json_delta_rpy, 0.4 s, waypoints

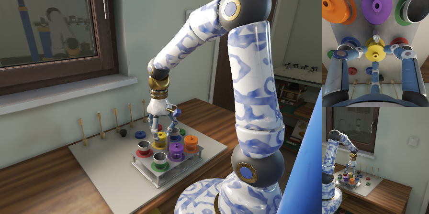R 417 -1 115, -5 2 -100, 48 87 0, 43, tips 0 -29 146, 26 16 146, -25 15 146. Base. Camera -76 410 522, 69 -59 -42, -65 -76 0

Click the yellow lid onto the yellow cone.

{"arm": {"position": {"x": 0.5, "y": -0.1, "z": 0.2}, "rotation": {"roll": -0.1, "pitch": -2.0, "yaw": 0.2}, "grip": 0.20, "thumb": {"thumb_x": 0.0, "thumb_y": 23.9, "thumb_z": -10.5}, "index": {"index_x": -29.3, "index_y": -17.2, "index_z": -16.4}, "middle": {"middle_x": 30.1, "middle_y": -17.1, "middle_z": -17.0}}, "base": {"forward": 0.4, "left": -0.4, "turn_left": 0.0}}
